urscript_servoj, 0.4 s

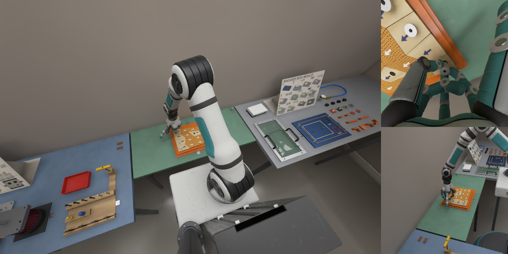R joints -14 40 110 0 29 14, 536 121 57, -1 0 -100, 100 0 -1, 17, tips 0 -15 147, 112 -37 129, 9 14 147, -10 14 147, 20 7 93. Torso joints 753. Base. Camera 10 167 867, 53 -17 -83, -30 -95 0
servoj([-0.2467, 0.7065, 1.9246, 0.0048, 0.5142, 0.2400])
rq_move(228)
set_thumb([0.000, -0.015, 0.147])
set_index([0.112, -0.037, 0.129])
set_middle([0.009, 0.014, 0.147])
set_ring([-0.010, 0.014, 0.147])
set_little([0.020, 0.007, 0.093])
set_torso([0.753])
set_base([0.000, 0.000, 0.0000])

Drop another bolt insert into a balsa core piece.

servoj([-0.2279, 0.7392, 1.9052, 0.0694, 0.5106, 0.1646])
rq_move(252)
set_thumb([0.000, -0.012, 0.145])
set_index([0.111, -0.036, 0.129])
set_middle([0.006, 0.011, 0.145])
set_ring([-0.007, 0.011, 0.145])
set_base([0.000, 0.000, 0.0001])
